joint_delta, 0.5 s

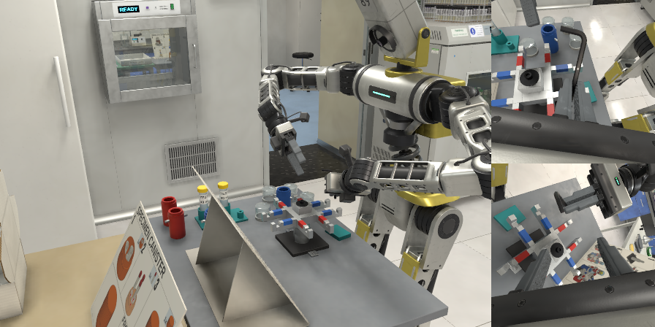R joints 86 57 -99 121 -59 39 -123, 349 -47 235, -8 79 -60, 28 60 75, 70. L joints 72 60 -97 126 -65 37 -72, 292 53 178, -16 -79 -59, -94 31 -16, 6. Torso joints 473. Base. Camera 959 1025 722, -35 -86 -36, -92 39 -3

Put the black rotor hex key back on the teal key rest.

R500528492454507437633500 L597507407648193495911495 B500500500
